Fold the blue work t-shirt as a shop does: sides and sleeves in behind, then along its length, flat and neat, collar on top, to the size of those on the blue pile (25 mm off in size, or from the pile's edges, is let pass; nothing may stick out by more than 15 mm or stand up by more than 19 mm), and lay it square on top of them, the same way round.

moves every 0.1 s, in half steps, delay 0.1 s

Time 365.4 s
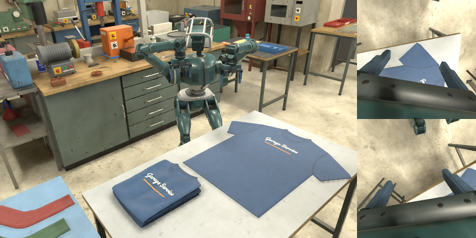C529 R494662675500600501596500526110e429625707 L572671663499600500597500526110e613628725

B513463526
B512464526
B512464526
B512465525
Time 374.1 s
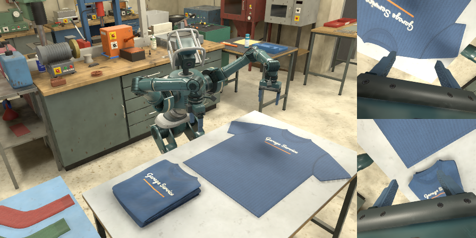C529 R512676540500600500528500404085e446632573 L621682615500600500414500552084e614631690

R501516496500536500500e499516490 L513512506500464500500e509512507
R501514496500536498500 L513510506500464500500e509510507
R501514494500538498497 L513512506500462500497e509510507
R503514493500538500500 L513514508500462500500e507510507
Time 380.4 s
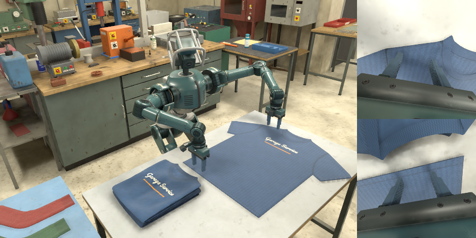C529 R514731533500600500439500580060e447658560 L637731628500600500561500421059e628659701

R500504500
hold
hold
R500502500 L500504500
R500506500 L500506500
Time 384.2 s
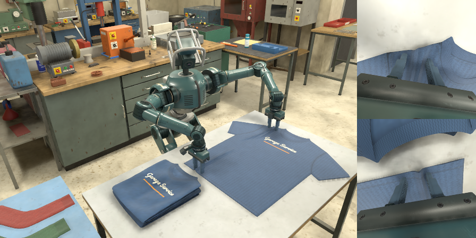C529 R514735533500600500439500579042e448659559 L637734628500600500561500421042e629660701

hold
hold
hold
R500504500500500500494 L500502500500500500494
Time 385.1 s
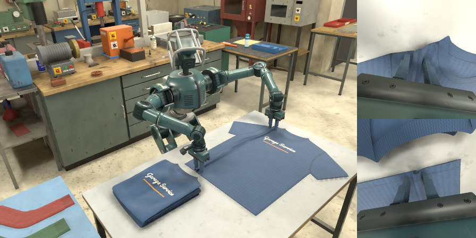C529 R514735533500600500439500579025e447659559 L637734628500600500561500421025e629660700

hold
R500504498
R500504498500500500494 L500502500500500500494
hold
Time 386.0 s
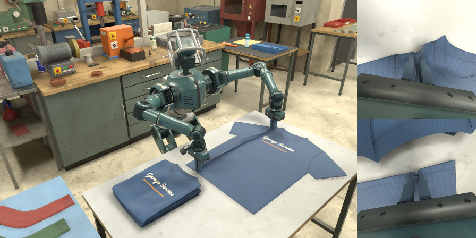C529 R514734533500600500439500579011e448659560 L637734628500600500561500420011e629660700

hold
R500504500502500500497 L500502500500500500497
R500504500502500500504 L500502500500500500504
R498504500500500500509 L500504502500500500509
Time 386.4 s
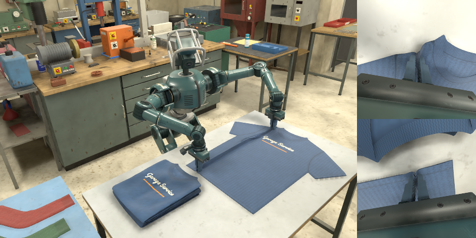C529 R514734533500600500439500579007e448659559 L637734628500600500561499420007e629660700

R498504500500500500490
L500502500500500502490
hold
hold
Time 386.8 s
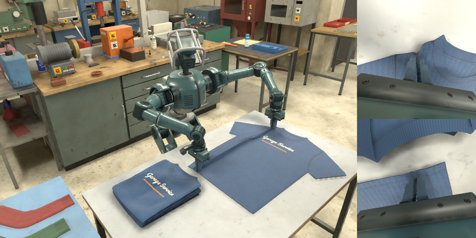C529 R514734533500600500439500579005e447659560 L637734628500600499560500420005e629660701

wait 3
R500490498 L504490499
R499476494 L506478499
R501468492 L506470497
R501466492 L508468497500498498500
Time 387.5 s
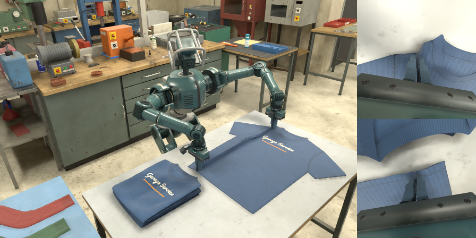C529 R514731532500600500439500579005e447658560 L638731628499600500560500420005e628659701

R508462485496500499500 L512462488497498496500
R517456477493500495500 L519456479495500495500
R521452475491500493500 L522452473493500493500
R521452475491500493500 L520452473491500493500
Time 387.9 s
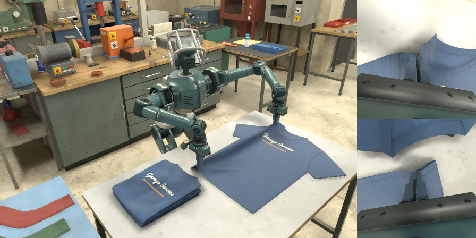C529 R517722528503600497439504579005e448655560 L641722624502600497561496421005e627656699

R520452473491500495500 L520452473491500493500
R520452473493500495500 L521452475491500493500
R521452475493500493500 L523454474493500493500
R523450474491500493500 L522452473493500493500
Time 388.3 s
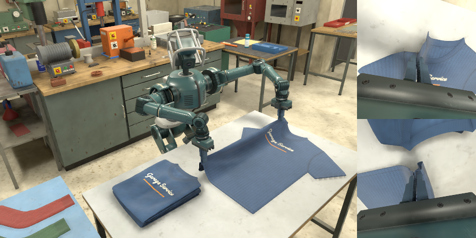C529 R521712522507599492439511579005e451652561 L645712618507599491560488421005e626653697

R520452473491500493500 L520452473491498493500
R519458475491500493500 L519456477491498493500
R512472484 L512472486495500495500e493484495
L505490495
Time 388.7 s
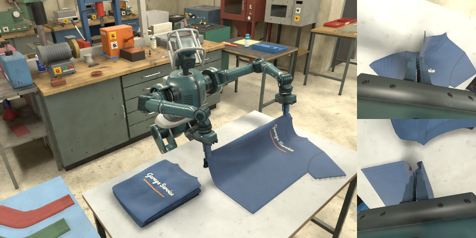C529 R526702517512598485440519578005e454650561 L649702613511598485560481422005e625650694

hold
hold
hold
hold
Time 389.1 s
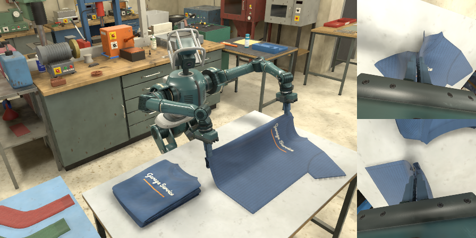C529 R526702516512598485440519578005e454650561 L650701613512598485560481422005e625650694

hold
L500502502
hold
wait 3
R505486493496500499500 L505486493498500498500
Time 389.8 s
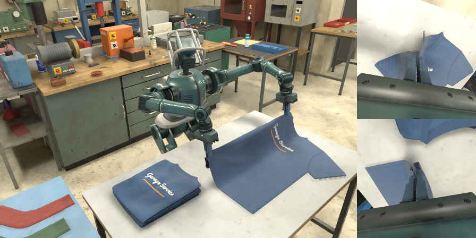C529 R526702516512598485440519578005e454650561 L650702613512598485560481422005e625650694

R510472486493500497500 L510472486493500497500
R515462480493500495500e513482506 L516462482493500495500
R519458477493500493500 L519458477491500493500
R519454475491500493500 L519454475491500491500
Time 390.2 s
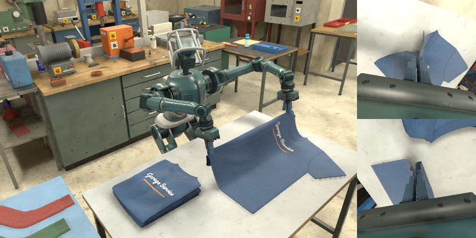C529 R528696513514597482441523577005e457647562 L652696610514597481559477423005e624648692

R521450475489500492500 L520450473491500491500
R520448473489500492500 L522448473491500491500
R522448473489500492500 L522448473491500491500
R521452475491500493500 L521450475491500491500
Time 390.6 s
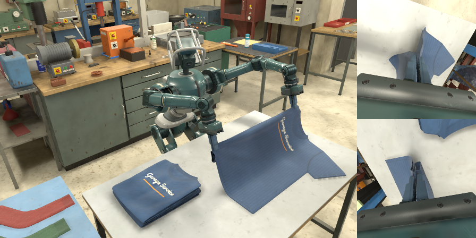C529 R533685507520595475442532575005e462644563 L657685604520595474557468425005e622645688

R519456477491500493500 L519454477491500493500
R517462477491500493500 L517460479491498493500
R512468482493500495500 L514470484493500495500
R507482491 L509482491
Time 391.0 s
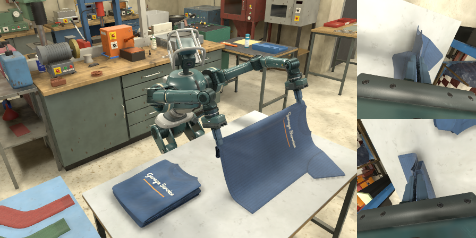C529 R537676502524592469444539573005e466642564 L660676599524592469556460427005e620643684

hold
hold
hold
hold
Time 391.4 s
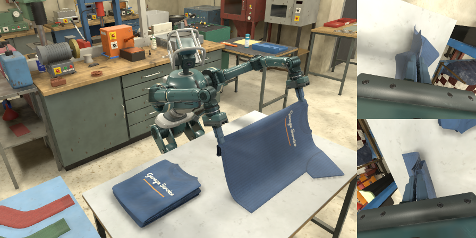C529 R537674502525592468444540573005e467642564 L661674598524591468555460427005e620643683

hold
hold
hold
hold
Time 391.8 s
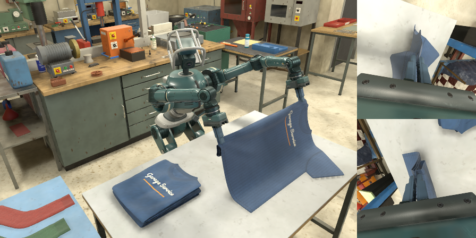C529 R537674502525592468444540573005e467642564 L661674598524591468555460427005e620643683

hold
hold
hold
hold
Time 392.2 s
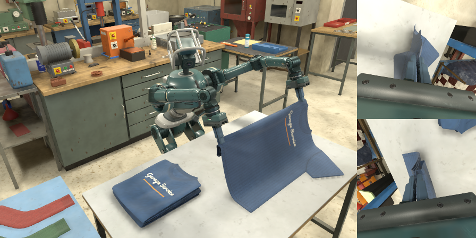C529 R537674502525592469444540573005e467642564 L661674598524591468555460427005e620643683

hold
hold
hold
hold
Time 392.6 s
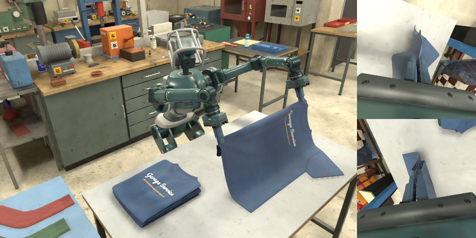C529 R537674502525592469444540573005e467642564 L661674598524591468555460427005e620643683

hold
hold
hold
hold
hold
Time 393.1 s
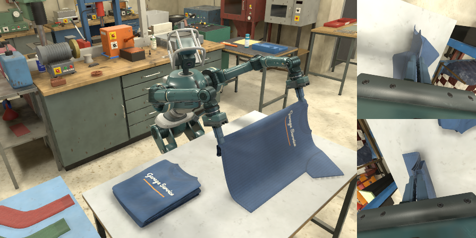C529 R537674502525592469444540573005e467642564 L661674598524591468555460427005e620643683

hold
R493510507498500498500 L495510509498500498500
R486520514 L488520516
R482524517498500498500 L487524520498500498500
R482524517498500498500 L487524520498500498500
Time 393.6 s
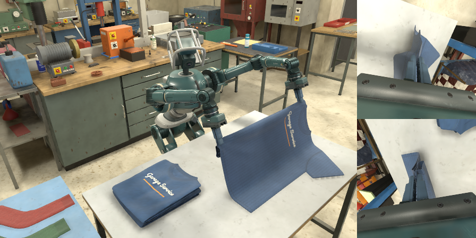C529 R535678504525591467444541572005e461643564 L659678601525591467555458428005e622644689

R479528521498500498500 L483530525
R476532528498500498500 L478532531498500498500
R472536532498500498500 L477536534
R474534532498500498500 L474536532498500498500
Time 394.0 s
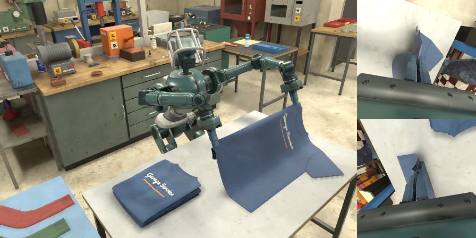C529 R531684509526590466445543571005e450645564 L656684606526590465555456428005e624647699

R474534530498500498500e454508507 L474536532e502508544
R474536530498500498500 L474534532498500498500
R474534532 L476534532
R474536532498500498500 L476536532500500498500
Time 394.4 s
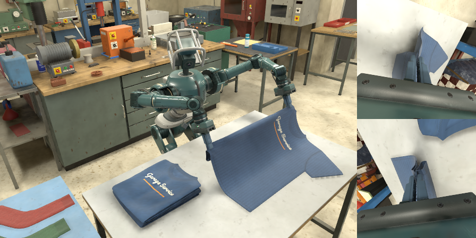C529 R525692516528589465445545571005e440648565 L650692613527589464554455429005e625649708

R474536530 L476536532498500498500
R474534530498502498500 L476534532498500498500
R474534530 L477536534498498498500
R474536530498500498500 L475536534
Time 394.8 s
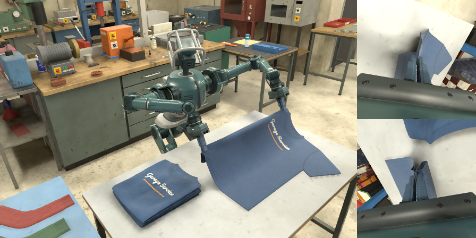C529 R520699523529588463446547570005e432652567 L645700620528588463554453430005e626654717

R474536530 L474534532498500498500
R472536532498500498500 L474534532
R474536532 L476536532500500498500
R474536530498500498500 L476536532500500498500
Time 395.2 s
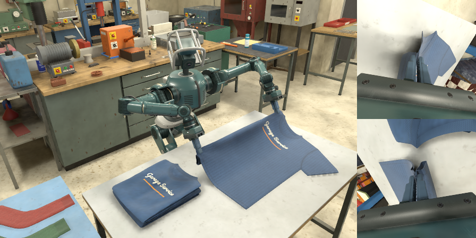C529 R514707530530588462447548570005e424658569 L639707627529587461553452431005e625660725

R474536530 L476536532498500498500
R476532530498500500500 L476532530498500498500
R486520518498500500500 L486520518
R495508505
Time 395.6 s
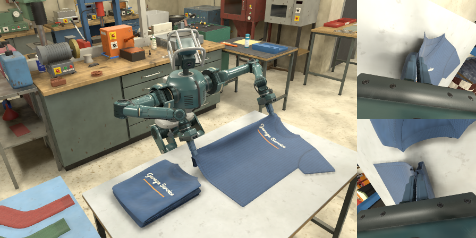C529 R510714537530587461447549569005e419663571 L634714634530587460553450431005e624665731

hold
hold
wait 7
R498502502 L498502502
R491510509498500498500 L494510511498500498500
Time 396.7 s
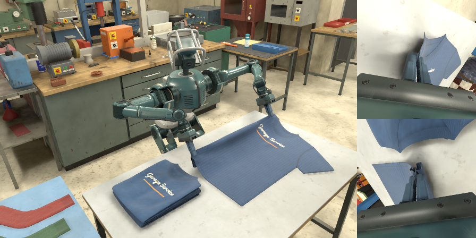C529 R509715537530587461447549569005e419663571 L634715634530587460553450431005e624665731

R484520516496500499500 L486520518497500496500
R481526519496500499500 L483526523497500496500
R483526521498500498500 L483526523498500498500
R483526521497500496500 L483524523496500499500
